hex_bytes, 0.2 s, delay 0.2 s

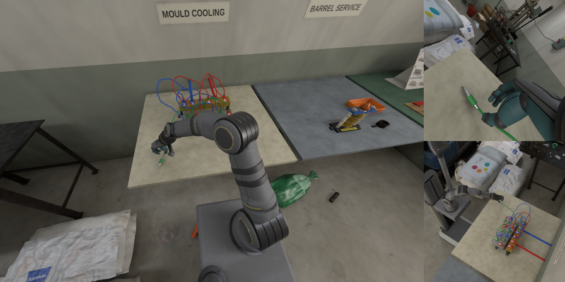R -258 609 411, 1 99 13, -100 0 9, 22, tips 13 22 104, 20 57 105, 5 56 105. Base. Head -9 52. Camera 677, 0 78 62, 100 0 0

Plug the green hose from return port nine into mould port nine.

8218288337D48827C6B9B800800800800800800800800800800800800800800
